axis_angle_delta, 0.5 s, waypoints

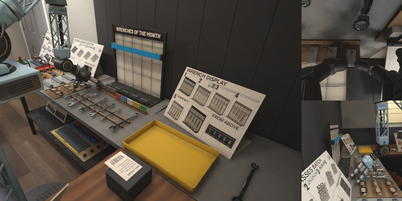R 668 145 905, 77 -8 -64, 14 99 5, 14, tips 0 -21 157, 30 107 170, 0 16 160, -30 107 170. Camera -171 -827 1437, 75 46 -48, 53 -84 3

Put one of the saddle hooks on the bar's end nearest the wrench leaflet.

position: -0.1 -4.7 7.8; rotation: 0.95 -0.22 0.20 0.1; gripper: 0.0; thumb: 0.0 0.2 -0.1; index: 0.0 -0.9 0.5; middle: 0.0 -0.4 -0.2; ring: 0.0 -0.9 0.5
